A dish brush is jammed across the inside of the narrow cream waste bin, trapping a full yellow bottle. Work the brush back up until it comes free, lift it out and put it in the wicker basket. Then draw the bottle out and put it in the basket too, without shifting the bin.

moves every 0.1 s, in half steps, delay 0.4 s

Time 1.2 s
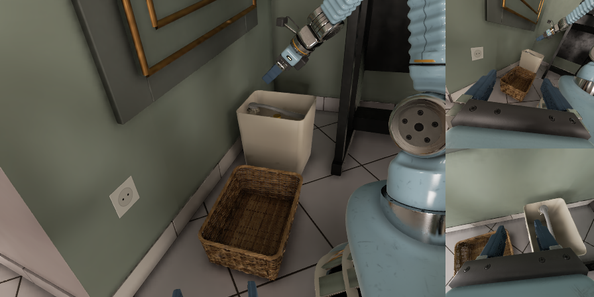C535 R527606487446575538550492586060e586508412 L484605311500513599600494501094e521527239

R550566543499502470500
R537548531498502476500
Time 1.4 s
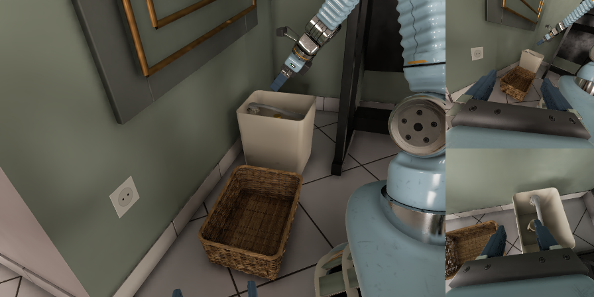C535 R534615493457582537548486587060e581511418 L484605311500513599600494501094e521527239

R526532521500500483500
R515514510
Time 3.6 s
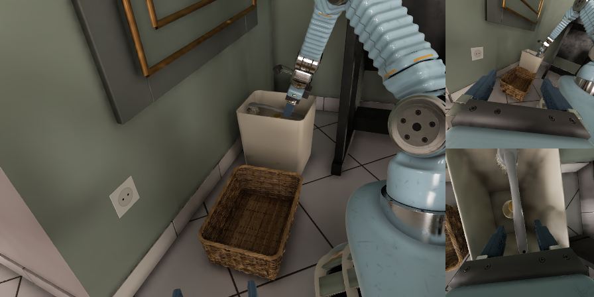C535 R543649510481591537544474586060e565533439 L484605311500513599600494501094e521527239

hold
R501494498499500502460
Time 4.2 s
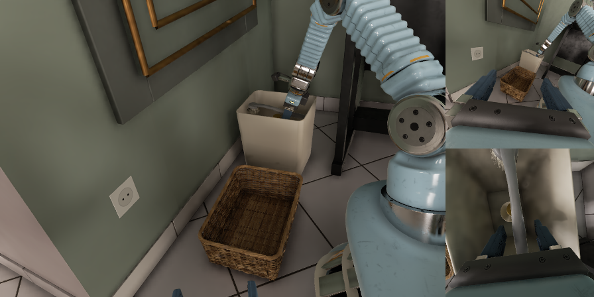C535 R542653512481591537545474586052e565537442 L484605311500513599600494501094e521527239

hold
hold
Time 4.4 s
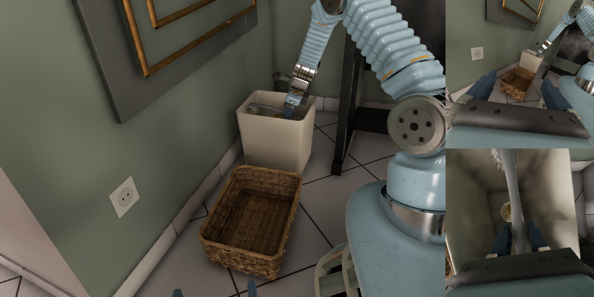C535 R542654512480591537545475586030e565537442 L484605311500513599600494501094e521527239

hold
R501492498515500489500
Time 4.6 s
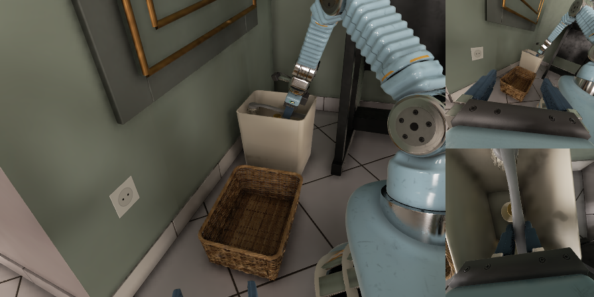C535 R542654512481591537545475586024e565537442 L484605311500513599600494501094e521527239

R501488498527498478500
R500488500533498476500
R502488501529498481500
R503492499507500494500
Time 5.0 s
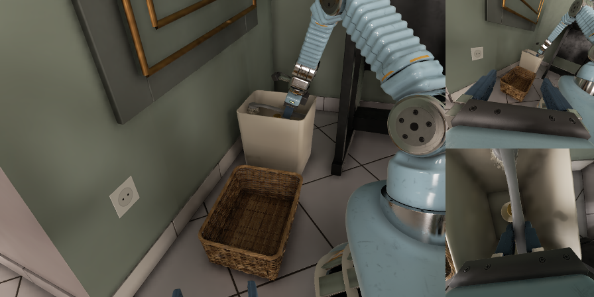C535 R542654512481591537545475586024e565537442 L484605311500513599600494501094e521527239

R501494498479500509500
R501494498466500517500
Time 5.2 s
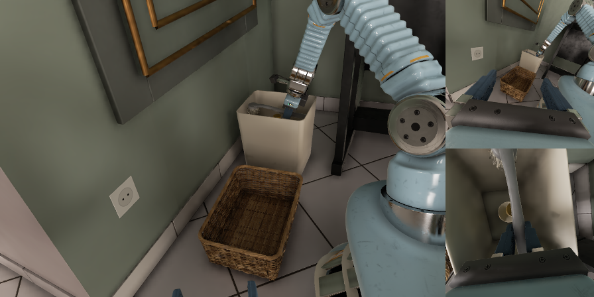C535 R542653512489587548542460582024e561536440 L484605311500513599600494501094e521527239

R499492497466500517500
R499492497466502517500
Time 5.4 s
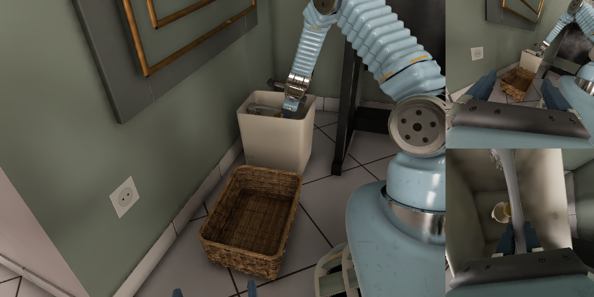C535 R543653512493583555540452578024e560536439 L484605311500513599600494501094e521527239

R501486498466502517500
R503488499466502517500
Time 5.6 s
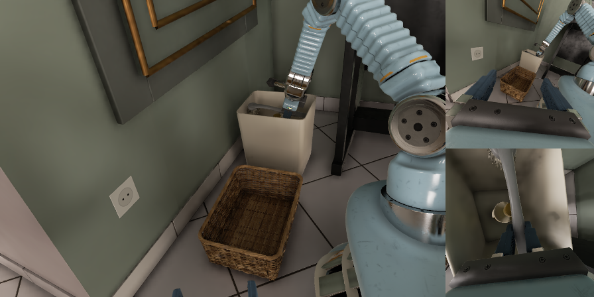C535 R543653512491586549541458581024e560536439 L484605311500513599600494501094e521527239

R502490501465502519500
R500492500465504519500
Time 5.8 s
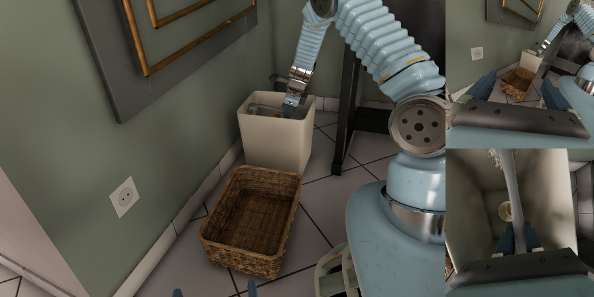C535 R542653512485592538543472586024e559537440 L484605311500513599600494501094e521527239

R502492501470504516500
R503492499494502504500
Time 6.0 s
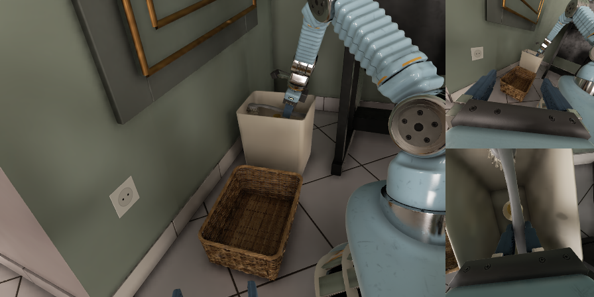C535 R542652512479595522545489589024e559541442 L484605311500513599600494501094e521527239

R502492501521500491500
R498490499535498481500
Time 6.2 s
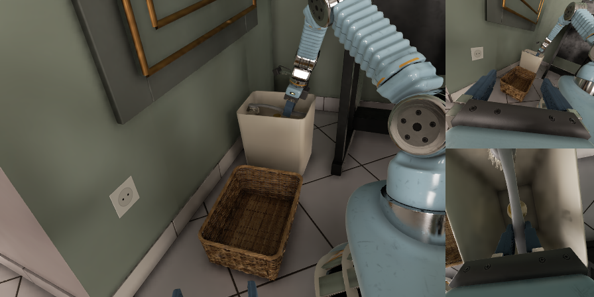C535 R542652512474596513546500589024e560543444 L484605311500513599600494501094e521527239

R500490500536498479500
R501490498535498481500
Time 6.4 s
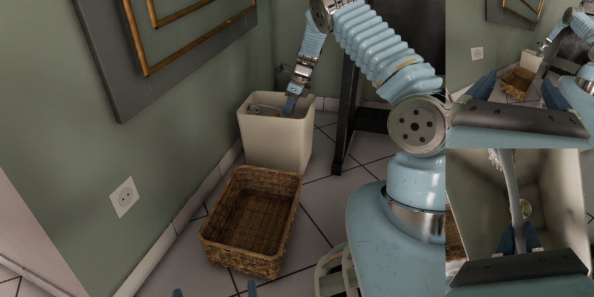C535 R542652512468595502546514588024e562547447 L484605311500513599600494501094e521527239

R503490499535496481500
R501490498536496479500
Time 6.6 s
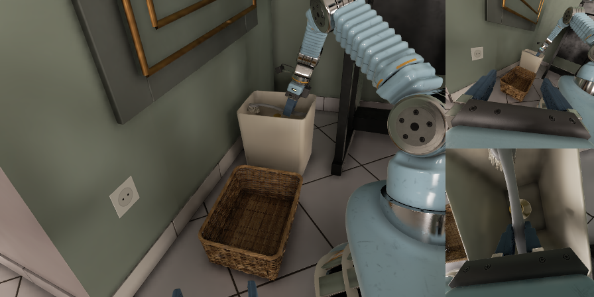C535 R542652512471595508547507588024e561545445 L484605311500513599600494501094e521527239

R501490498536496479500
R501490498533496481500
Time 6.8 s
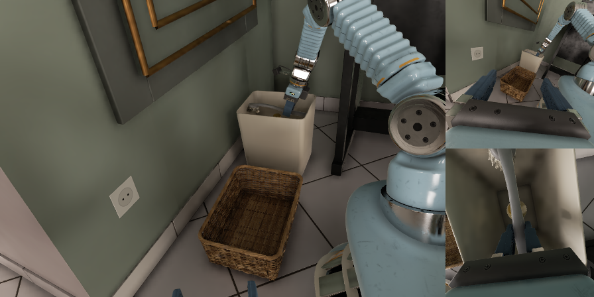C535 R542652512478595520546492588024e558541442 L484605311500513599600494501094e521527239

R501492498528496483500
R501494498506498496500
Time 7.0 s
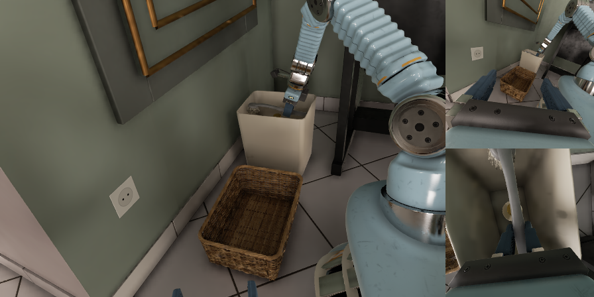C535 R543652512485592536544474586024e557536438 L484605311500513599600494501094e521527239

R501496498479500509500
R503494499466502515500
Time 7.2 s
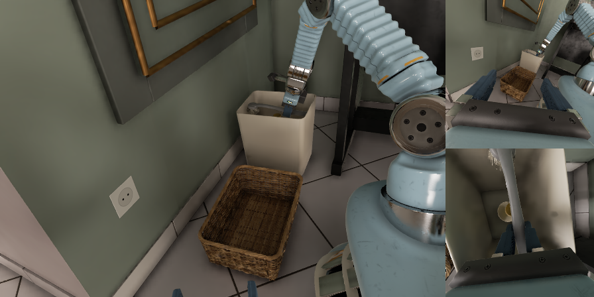C535 R543651512490589545542463583024e556536437 L484605311500513599600494501094e521527239

R499492497466504517500
R501492498466504517500
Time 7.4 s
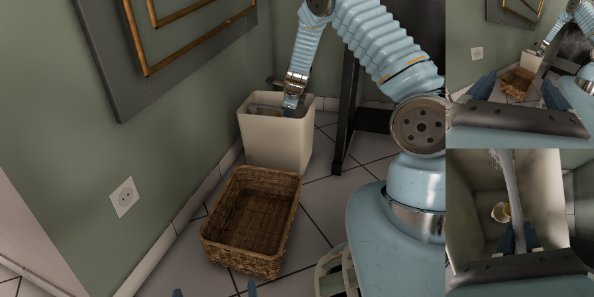C535 R542651512496584555538451578024e557535437 L484605311500513599600494501094e521527239

R501492498466504517500
R503492499466504517500
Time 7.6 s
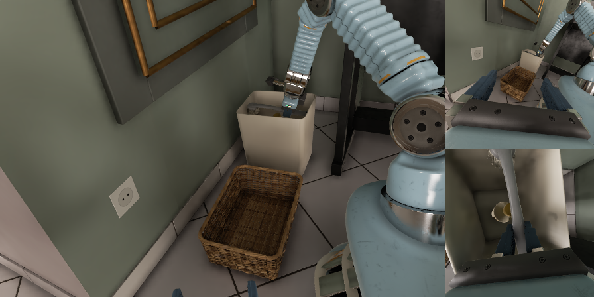C535 R543651512493587548539458582024e556535437 L484605311500513599600494501094e521527239

R502492501465504519500
R502492501465504519500
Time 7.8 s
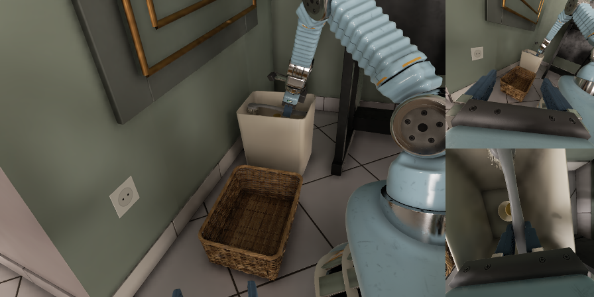C535 R542651512486593534543475587024e554538438 L484605311500513599600494501094e521527239

R500492500470504516500
R501494498494502504500
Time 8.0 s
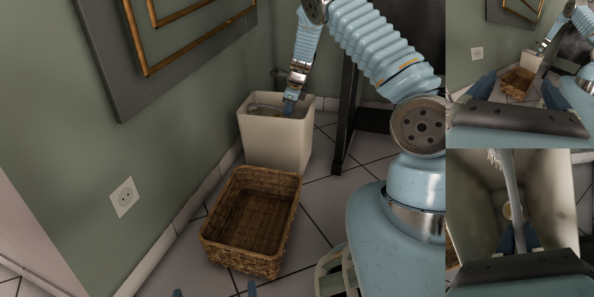C535 R542651512482595525545486588024e555540440 L484605311500513599600494501094e521527239

R500494500521498491500
R500494500532496482500
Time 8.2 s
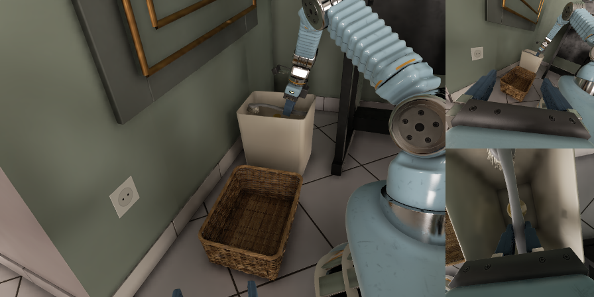C535 R543651512476596512546500589024e556543443 L484605311500513599600494501094e521527239

R500494500535496481500
R501494498535496481500
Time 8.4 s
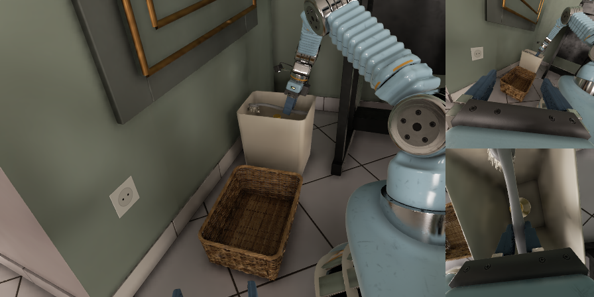C535 R542651512471596501547513587024e558548446 L484605311500513599600494501094e521527239

R501494498535496481500
R501494498535496481500
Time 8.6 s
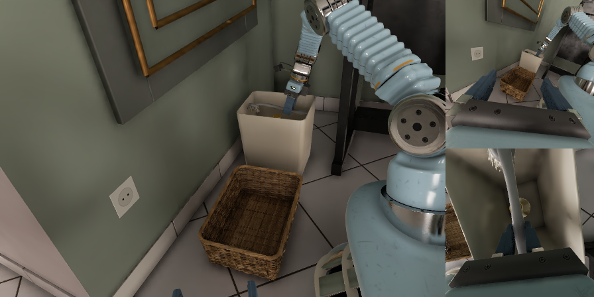C535 R542651512474596507547507588024e557545444 L484605311500513599600494501094e521527239

R501494498535496481500
R500494500535496481500
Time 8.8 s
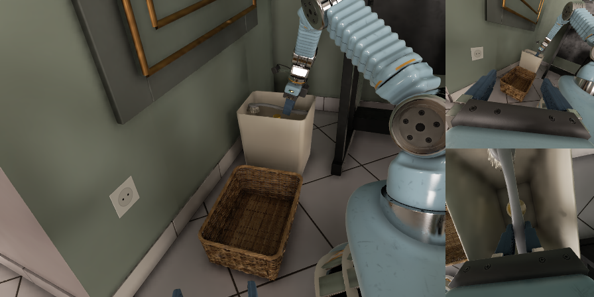C535 R543651512480596519546492589024e555541441 L484605311500513599600494501094e521527239

R500494500530496484500
R501496498506500496500
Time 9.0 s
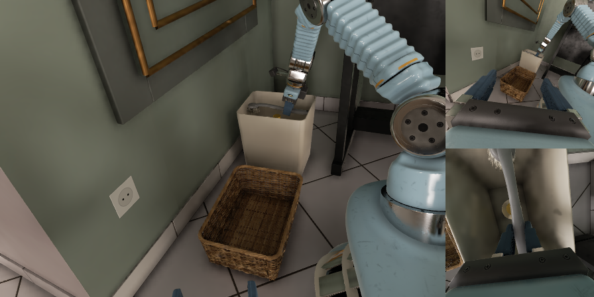C535 R543650512488593534543474586024e552537436 L484605311500513599600494501094e521527239

R501496498479502509500
R500492500466504517500
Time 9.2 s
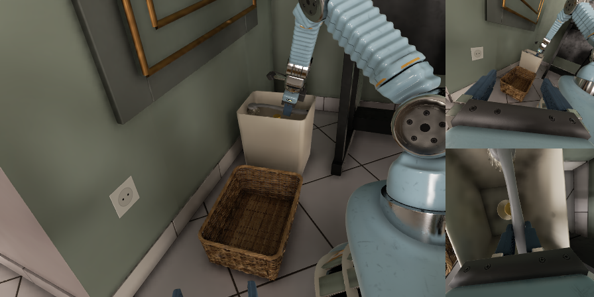C535 R543650512492590543540463584024e552536435 L484605311500513599600494501094e521527239

R500490500466504517500
R502488501481502510500
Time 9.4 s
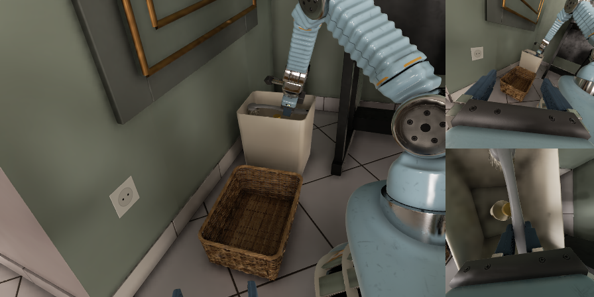C535 R543650512498584554536450579024e552535435 L484605311500513599600494501094e521527239

R503492499494502504500
R500492500
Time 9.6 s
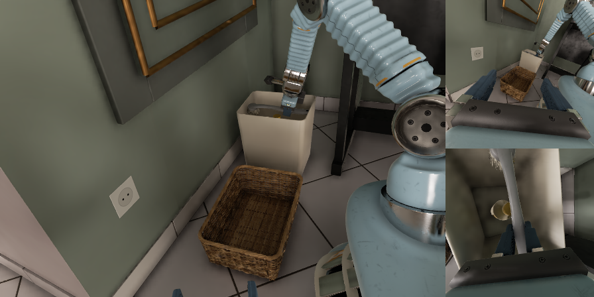C535 R543650512495588547538458582024e551536434 L484605311500513599600494501094e521527239

hold
R500492500
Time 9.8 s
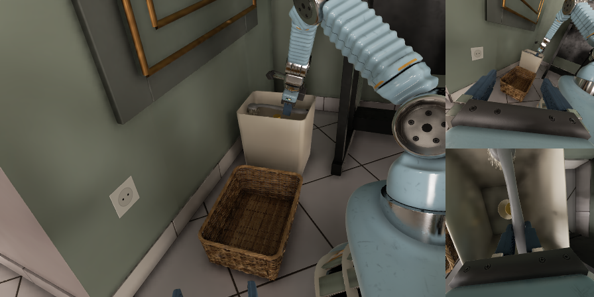C535 R542650512490593535542472586024e549538435 L484605311500513599600494501094e521527239

R500482500500500496500
R500466500497500492500
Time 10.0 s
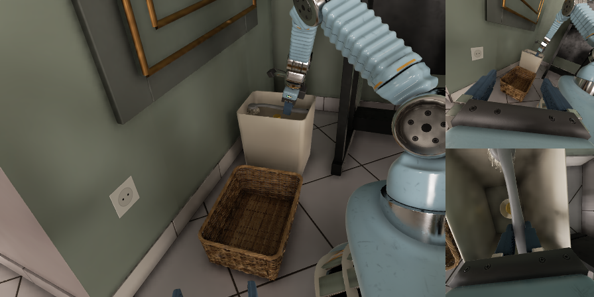C535 R543649512489594533542475587024e549538435 L484605311500513599600494501094e521527239

R503444499497500492500
R506428496497500492500
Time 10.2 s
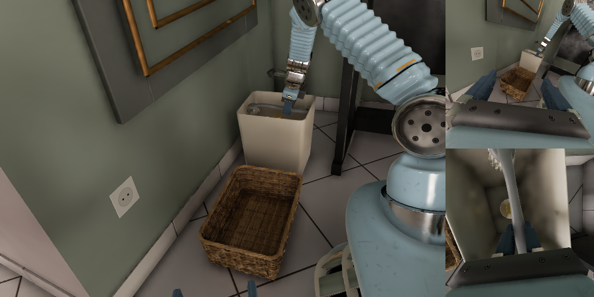C535 R543649512489594532543475587024e549538435 L484605311500513599600494501094e521527239

R502422488497496497500
R496424477498490499500
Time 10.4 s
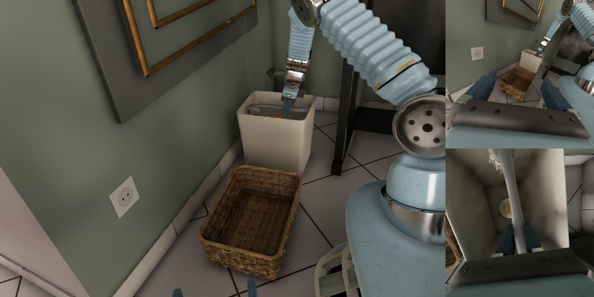C535 R543648512491594532542475587024e548538435 L484605311500513599600494501094e521527239

R481442454497478503500
R467466434494468504500e522454464
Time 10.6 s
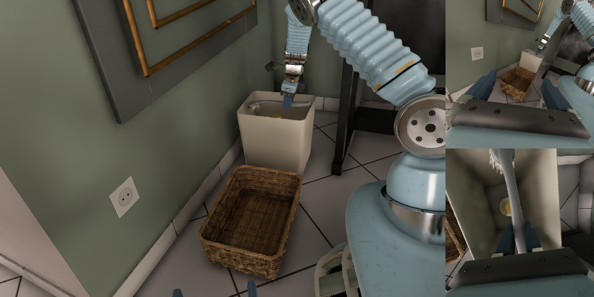C535 R543641512494595530541475587024e546536432 L484605311500513599600494501094e521527239

R462486426494464504500
R461500423494464504500
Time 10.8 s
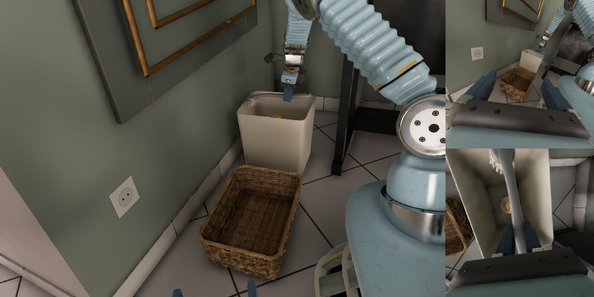C535 R543633510494595529539475589024e546532428 L484605311500513599600494501094e521527239

R459510422494464504500
R461520423494464504500
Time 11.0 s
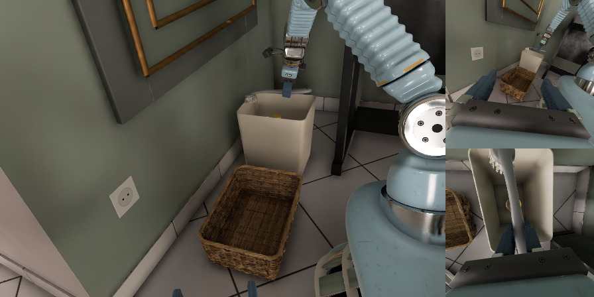C535 R540628505491596527531477592024e549527424 L484605311500513599600494501094e521527239

R461532423493462506500
R463542424493464506500
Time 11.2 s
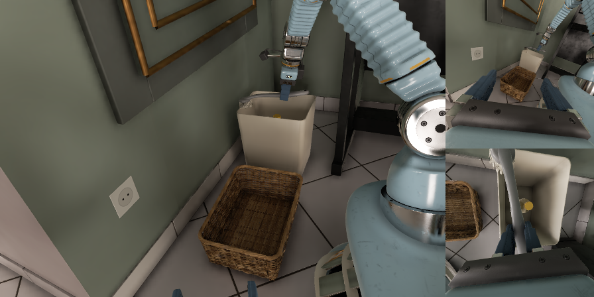C535 R536628497486596524518479596024e551522421 L484605311500513599600494501094e521527239

R461552423493464506500
R462560426494464504500
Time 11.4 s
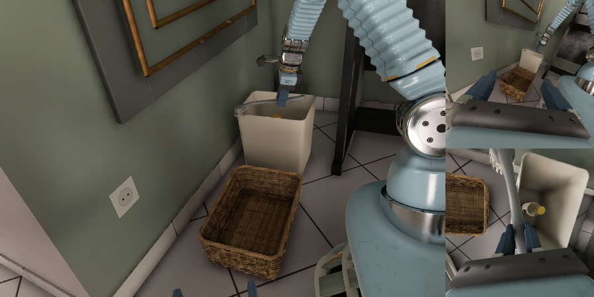C535 R531630486481596519502481598024e555519418 L484605311500513599600494501094e521527239

R464568426494466504500
R466570427493466506500
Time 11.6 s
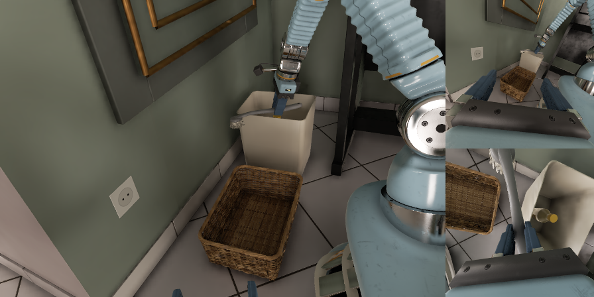C535 R528634480477596515492483598024e556518419 L484605311500513599600494501094e521527239

R466572427493466506500
R465570429496466505500
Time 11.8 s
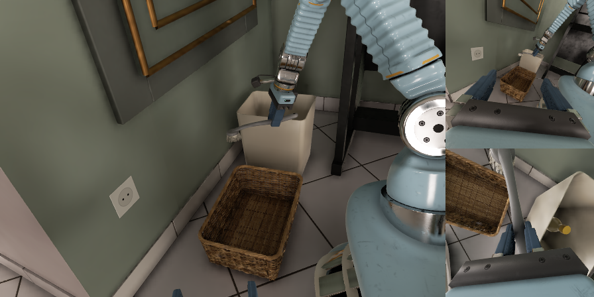C535 R524640472474596510480485597024e556519420 L484605311500513599600494501094e521527239

R465572429496466505500e496554550
R466572427493466506500
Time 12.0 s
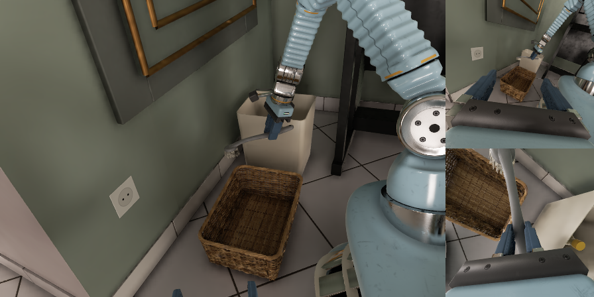C535 R520648464472596504468487594024e555522423 L484605311500513599600494501094e521527239

R467572430493466506500
R468574432496468505500
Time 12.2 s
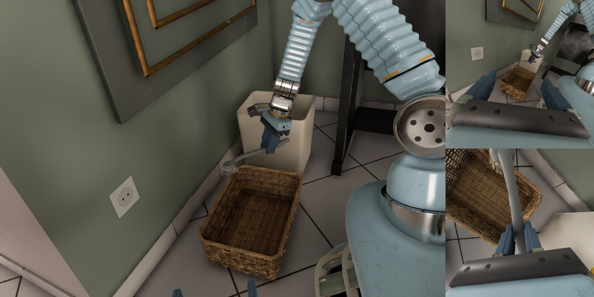C535 R516656457471596499456488589024e554526428 L484605311500513599600494501094e521527239

R474578445496474505500
R480584456497480503500
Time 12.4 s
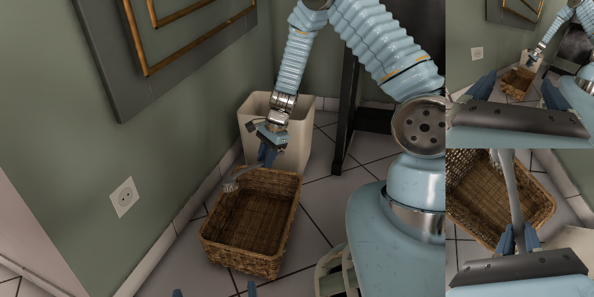C535 R512664449470595493446489583024e553532433 L484605311500513599600494501094e521527239

R488588474497488503500
R494590487499494502500
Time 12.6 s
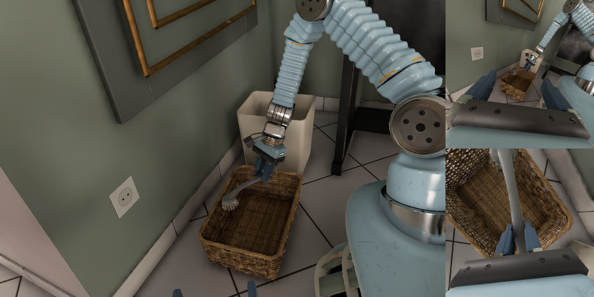C535 R509672442469594487436489576024e552539438 L484605311500513599600494501094e521527239

R499578497
R500564500
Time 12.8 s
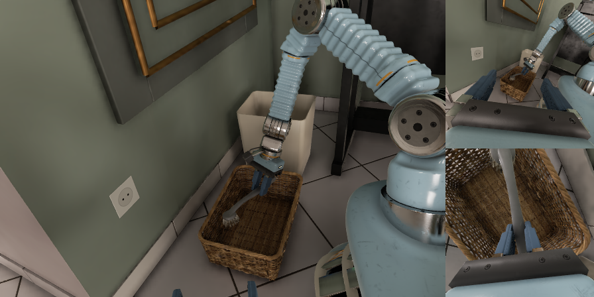C535 R506681436470594483429490570024e551548443 L484605311500513599600494501094e521527239

R501542503
R499526502
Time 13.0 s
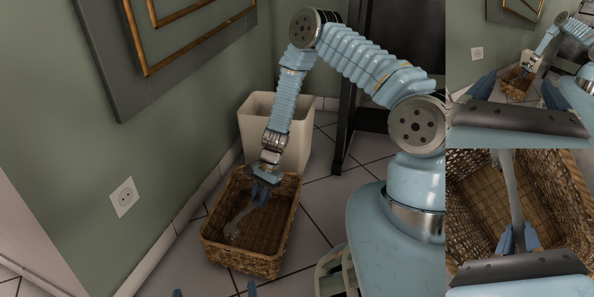C535 R505691434470593481427490567024e550558447 L484605311500513599600494501094e521527239

R501510503
hold
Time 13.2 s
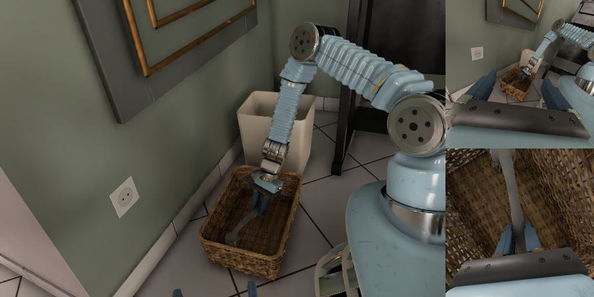C535 R505701433470593481426490567024e551572451 L484605311500513599600494501094e521527239

hold
hold
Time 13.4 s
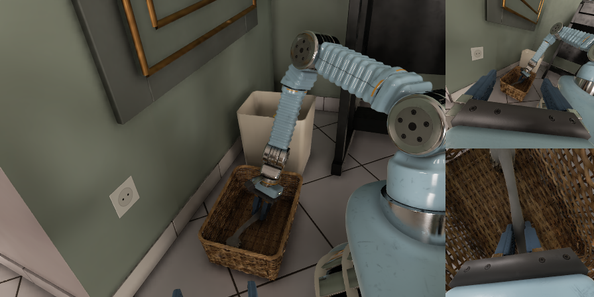C535 R505704433470593481426490567024e551574451 L484605311500513599600494501094e521527239

R501496498500500500518
hold
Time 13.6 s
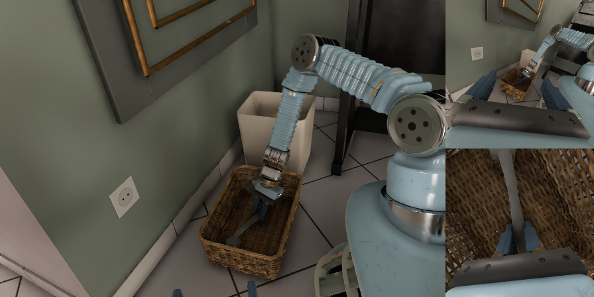C535 R505705434469593481427489567024e552576452 L484605311500513599600494501094e521527239

hold
hold
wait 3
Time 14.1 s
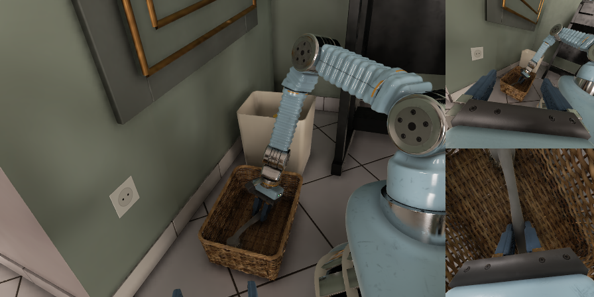C535 R505705433469593481427490567024e552576452 L484605311500513599600494501094e521527239

R500498500
R500488500
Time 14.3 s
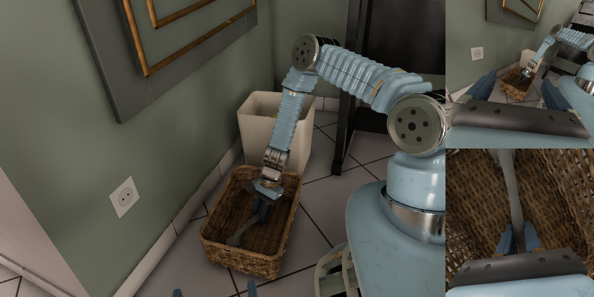C535 R505705433470593481427490567032e552576452 L484605311500513599600494501094e521527239

R500472500
R499446502
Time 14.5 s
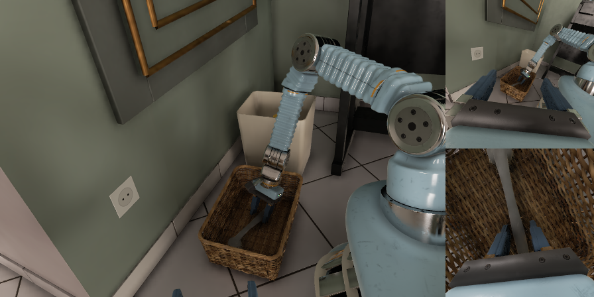C535 R505705433470593481427490567042e552576452 L484605311500513599600494501094e521527239

R501420503500502500500
R506406513500510500518
